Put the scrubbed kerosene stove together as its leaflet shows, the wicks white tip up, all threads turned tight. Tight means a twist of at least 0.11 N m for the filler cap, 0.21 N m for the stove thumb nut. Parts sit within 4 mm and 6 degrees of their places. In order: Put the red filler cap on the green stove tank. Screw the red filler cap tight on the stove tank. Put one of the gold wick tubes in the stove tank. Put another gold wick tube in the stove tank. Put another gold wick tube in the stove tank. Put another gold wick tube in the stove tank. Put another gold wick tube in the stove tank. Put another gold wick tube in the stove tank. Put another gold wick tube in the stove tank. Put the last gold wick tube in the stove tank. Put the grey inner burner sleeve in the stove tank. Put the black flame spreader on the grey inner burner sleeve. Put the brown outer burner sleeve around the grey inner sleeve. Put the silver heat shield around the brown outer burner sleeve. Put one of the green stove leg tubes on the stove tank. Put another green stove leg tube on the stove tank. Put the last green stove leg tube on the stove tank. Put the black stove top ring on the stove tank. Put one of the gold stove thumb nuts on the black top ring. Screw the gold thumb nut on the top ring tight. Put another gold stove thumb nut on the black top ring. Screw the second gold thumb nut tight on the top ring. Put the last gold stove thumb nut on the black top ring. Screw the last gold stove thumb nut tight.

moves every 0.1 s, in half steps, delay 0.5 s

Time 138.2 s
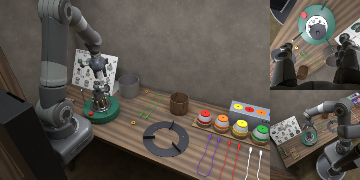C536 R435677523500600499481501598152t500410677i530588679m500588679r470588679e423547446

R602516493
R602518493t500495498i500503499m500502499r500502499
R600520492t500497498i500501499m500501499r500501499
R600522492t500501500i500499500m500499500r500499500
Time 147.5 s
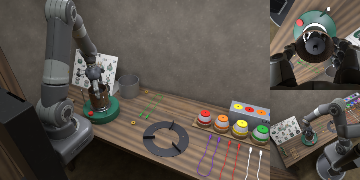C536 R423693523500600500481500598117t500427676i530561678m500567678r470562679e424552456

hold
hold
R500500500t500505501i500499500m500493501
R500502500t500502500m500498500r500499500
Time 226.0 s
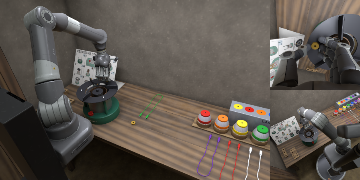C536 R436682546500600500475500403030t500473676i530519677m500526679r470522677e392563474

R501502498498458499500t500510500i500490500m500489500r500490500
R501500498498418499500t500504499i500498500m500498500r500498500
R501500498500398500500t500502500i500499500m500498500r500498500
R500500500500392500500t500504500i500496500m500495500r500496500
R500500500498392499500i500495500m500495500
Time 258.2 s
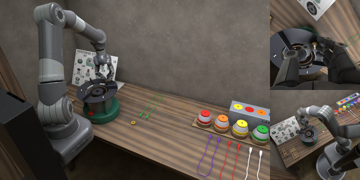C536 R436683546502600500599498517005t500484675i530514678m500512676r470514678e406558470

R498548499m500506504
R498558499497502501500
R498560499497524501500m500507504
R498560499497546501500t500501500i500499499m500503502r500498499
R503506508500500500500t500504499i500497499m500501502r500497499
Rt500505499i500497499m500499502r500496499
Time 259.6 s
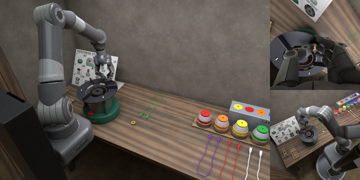C536 R437683547502600502600498509005t500485675i530512677m500513676r470510677e406559470

R495468488500486500500t500492501m500507501
R496478491500488500500t500497500i500502500
hold
Rm500499500
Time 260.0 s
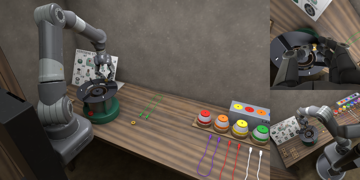C536 R437683547502600500600498509015t500480675i530521678m500518676r470520678e405559471

hold
hold
R502512501t500503500i500496500m500496500r500496500
R503522504501500498500t500511500i500488500m500488500r500488500
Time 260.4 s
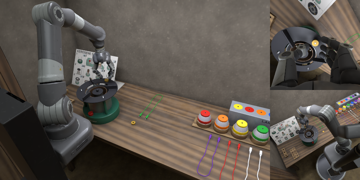C536 R436679545502600500599498517035t500470676i530527678m500528678r470527678e406557467

R503518504i500488500r500488500
Rt500504500i500499500m500499500r500499500
Rt500505499i500497499m500497499r500497499
Rt500503500i500497500m500497500r500497500
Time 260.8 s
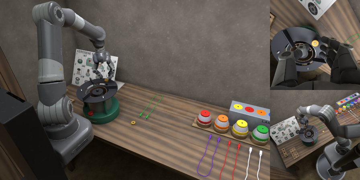C536 R436679545502600500599498517034t500470675i530527678m500527678r470528678e406557467

Rt500504500
Rt500503500i500499500m500499500r500499500
Rt500510496i500495498m500495498r500495498
R500502500t500501500i500499500m500499500r500498500
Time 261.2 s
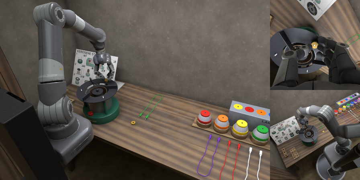C536 R436682546503600500598498517017t500479676i530519678m500519678r470519678e406558469

R500512500t500504498i500497499m500497499r500496499
R500518500t500496502i500502501m500502501r500502501
R500514500t500497502i500501501m500501501r500502501
Rt500497502m500503502r500501501
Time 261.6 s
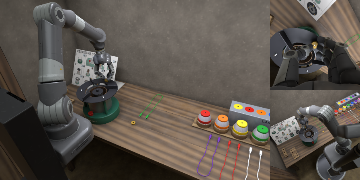C536 R436682546503600500598498517009t500483675i530515678m500515678r470515678e406558469

Rt500499501m500503502r500501500
hold
R498512499t500498501m500504503
R498522499
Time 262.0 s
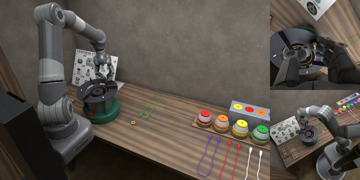C536 R436683546503600500598497517004t500485674i530513677m500513676r470512677e406558470

R498534499m500505503
R498546499
R498556499499504502500m500506504
R500558500497524501500t500497502m500506505
R499556502497546501500t500497503m500506506
R498556499497558501500m500507506
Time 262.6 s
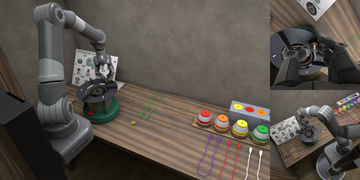C536 R437683546503600501598497517004t500484675i530515678m500512676r470515678e406558470

R501506507498480499500t500496504m500508507
hold
Rm500509506
Rt500499500m500499499
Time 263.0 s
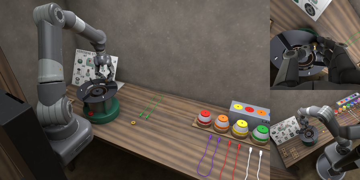C536 R437684546502600502600498505004t500484674i530515678m500512675r470515678e406559471

R501510498500500500500t500500499m500495497
R501512498t500493500i500507500m500501496r500506500
R502518496498500499500t500484500i500513500m500511498r500513500
R501514498t500482500m500511499
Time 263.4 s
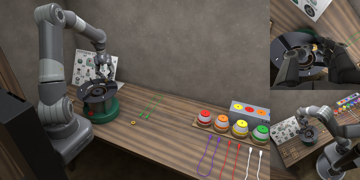C536 R437683547502600501600498509013t500482677i530515678m500519682r470515678e406559470

R499500497497500501500t500481501
R500480496498496499500t500490500
R498466490500486500500t500501500
R496472491500484500500t500505500
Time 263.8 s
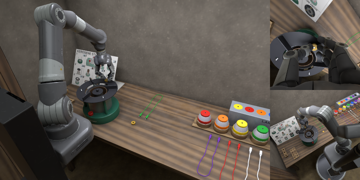C536 R437684547502600502600498509013t500482675i530518678m500518679r470517678e406559470

R497488496t500506500
hold
hold
hold
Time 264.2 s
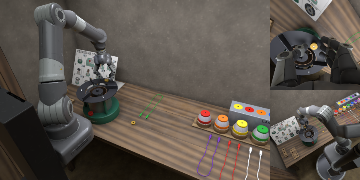C536 R437682547502600500599498512040t500464676i530527678m500527678r470527678e406559470

R500512500t500504500i500495500m500496500r500496500
R500522500t500512500i500487500m500488500r500488500
R500518500m500488500
Rt500506500i500494500m500494500r500495500
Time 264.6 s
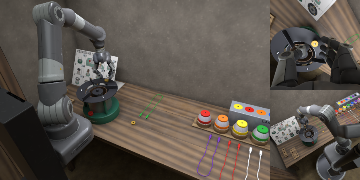C536 R436679546502600500598498517034t500469676i530527678m500527678r470528678e406557467

Rt500505500i500497500m500496500r500496500
Rt500504499i500497499m500497499r500498499
Rt500503500i500499500m500498500r500497500
Rt500503499i500497499m500497499r500498499
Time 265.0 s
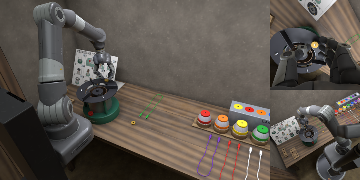C536 R436681546502600500598498517026t500474676i530523679m500523678r470523678e406557469

Rt500500501i500501500m500500501r500499500
R500502500i500501500m500501500
R500512500i500501500m500501500
R500518500
R500514500
hold
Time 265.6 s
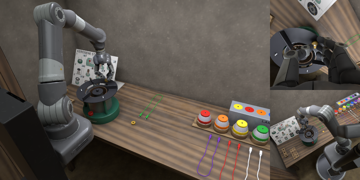C536 R436682546502600500598498517007t500483675i530514678m500514678r470515678e406558469

Rt500501499
Rm500502502
R498514499
R498524499
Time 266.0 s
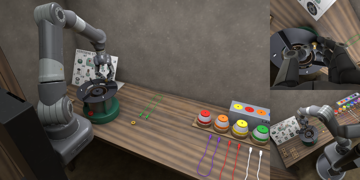C536 R436683546502600500598498517007t500483676i530515678m500513677r470515678e406558470

R498536499m500503503
R498546499m500504502r500501500
R497556501497504501500t500503500i500498500m500502502r500499500
R497558501497524501500t500506498i500497499m500500501r500498499
R498556499497546501500t500509497i500495498m500497501r500495498
R498556499497556501500t500512497i500494498m500494501r500494498
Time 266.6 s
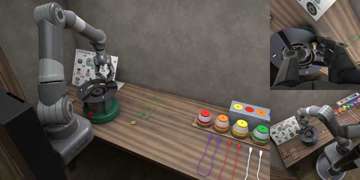C536 R437683546503600501598497517007t500483675i530515678m500513676r470515678e406558470

R499554497497560501500t500513496i500494498m500493501r500494498
R501554498497560501500t500513496m500493501
R501554498497562501500t500511496
R499554497497562501500t500510497i500500499m500494502r500499500
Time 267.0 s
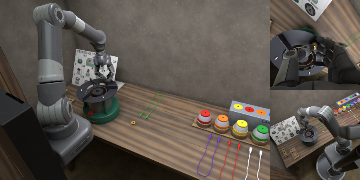C536 R436684546502600502600498505006t500485673i530513677m500515674r470513677e406559471

R497554496497562501500t500509497i500501500r500501500
R497554496497562501500t500508498m500494502r500502501
R496552496495558502500t500507498i500502501
R495540493495538502500
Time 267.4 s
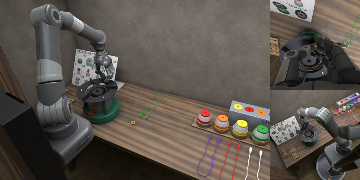C536 R436684546502600501593498463004t500488673i530507675m500515674r470507675e402560472

R495526493497516501500m500496502
R495524493r500501500
Rt500505498m500498502
Rt500504499i500502501r500502501
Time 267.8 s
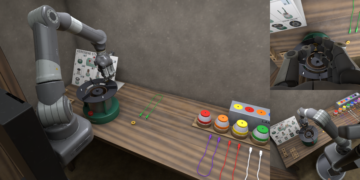C536 R437684547502600501573499431005t500488673i530507675m500516674r470508675e397562473

R496524496m500499503
R496522496t500503500m500500503
R496516496t500498501i500505501m500504503r500505501
R496508496t500489501i500512501m500511503r500512501
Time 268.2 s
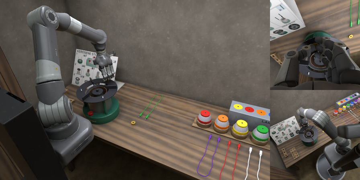C536 R437684547502600500560499420001t500488673i530508676m500512674r470509676e396562474

R496498496t500483502i500516501m500516503r500516501
R496486496499496502500t500483502i500513501m500517504
R498478499500472500500m500515503
R500478500500448500500t500495501m500505501
R500482500500436500500m500500499
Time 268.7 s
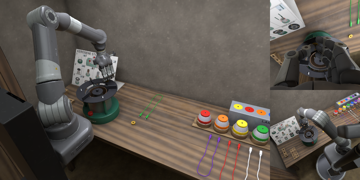C536 R437684546502600499560498420001t500487674i530512677m500511675r470513677e396562473

R500486500500438500500i500501500m500498499
R501494498500462500500m500498500
hold
hold
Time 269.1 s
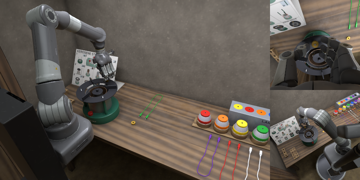C536 R436680546502600499571498430035t500471676i530526678m500529678r470527678e396560471

Rt500501500
hold
hold
hold
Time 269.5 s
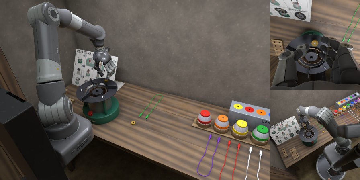C536 R436677546502600500591498459035t500470676i530527678m500528678r470527678e400558468

hold
R501520498498500499500t500509500i500492500m500491500r500492500
R502534496t500513500i500488500m500488500r500488500
R503526499i500489500m500489500r500489500
Rt500506498i500497499m500497499r500498499
Rt500503500i500497500m500497500r500497500
Rt500505498i500497499m500497499r500498499
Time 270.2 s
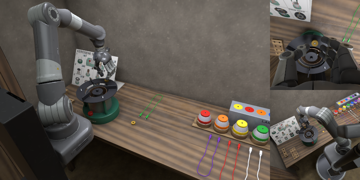C536 R436678546502600500591498459034t500470676i530527678m500527678r470527678e400558469

Rt500510496i500494498m500494498r500494498
Rt500501500i500499500m500499500r500499500
Rt500503499i500499500m500499500r500499500
R500502500t500495502i500502501m500502501r500501501
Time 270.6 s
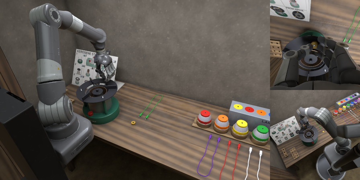C536 R437682546502600499591497459012t500481676i530517678m500516678r470517678e400559471

R500510500t500496502i500501501
R500518500
R500514500r500500501
R497512501m500502502
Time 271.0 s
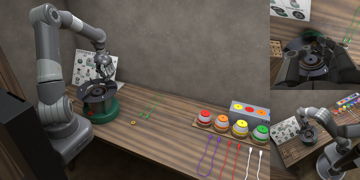C536 R437682546502600499591497459001t500488674i530513677m500513677r470513677e400559471

hold
Rt500498501m500503503
R497514501
R497524501
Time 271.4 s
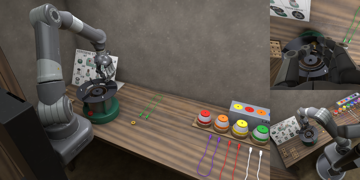C536 R437683545503600499591497459005t500484675i530515678m500513677r470514677e400560471

R497538501t500498501m500504503
R497550501m500505503
R497560501499504502500t500497501m500505504
R497560501497528501500
R503506508500500500500m500507504
Rt500501500i500498499m500504503r500497499
R503508504500494500500t500503500i500497499m500499499
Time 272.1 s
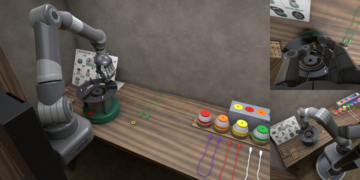C536 R437683545503600500591497458005t500484675i530515678m500513677r470514678e400560472

Rr500497499
hold
Rr500500499
R502510496498500499500t500499500i500503500m500501500r500504500
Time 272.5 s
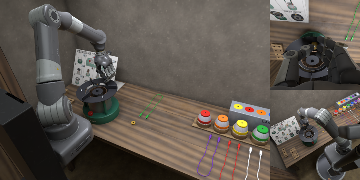C536 R437684546502600500587498451006t500485674i530515678m500515677r470514678e400560471

R502512496496500500500t500491501i500510501m500506500r500511501
R502504496t500486501i500514501m500510500r500515501
R500490496t500485502i500512501
R496476494500498500500t500486501r500507500
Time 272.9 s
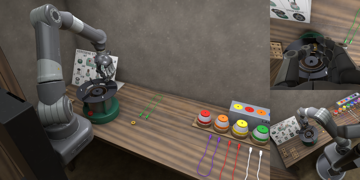C536 R437684547502600501590498457008t500485675i530512677m500517678r470512677e401560472

R493466492500496500500t500493501
R496478494t500498500
R501494498t500501500
hold
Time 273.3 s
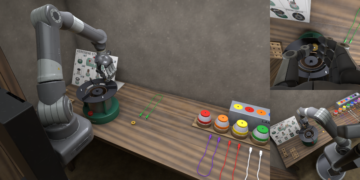C536 R437684547502600499590498457017t500481674i530520678m500522678r470521678e401561472

hold
hold
R500514500t500508500i500491500m500493500r500493500
R501526503t500512500i500487500m500488500r500488500
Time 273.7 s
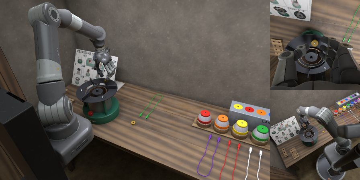C536 R436678545502600499591498459035t500469676i530527679m500527678r470527678e400558469

R501520503t500512500i500493499m500489500r500488500
Rt500505500i500494499m500495500r500495500
hold
Rt500504498i500495499m500498499r500498499
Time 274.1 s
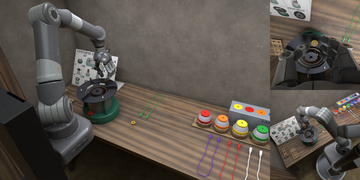C536 R436678545502600499591498459034t500470676i530527679m500527678r470527678e400558469

R500502500t500502500i500499500m500498500r500498500
Rt500504499m500498500r500498500
Rt500506498i500498499m500497499r500497499
R501502498t500499500i500501500m500501500r500501500
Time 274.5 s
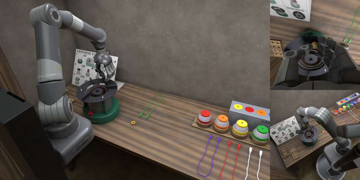C536 R436682546502600499591498459012t500481676i530517678m500516678r470516678e401559471

R500510500t500498501m500501500r500501500
R500518500i500501501m500501501r500501501
R500514500t500499501
hold
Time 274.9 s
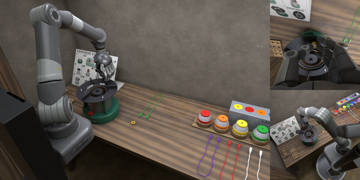C536 R436682546502600499591498459008t500483675i530514678m500515678r470515678e401559471

R497510501500500500500t500502500m500502501r500499500
Rt500505499i500498499m500500501r500497499
R497512501t500503499m500500501r500498499
R500522500m500500501
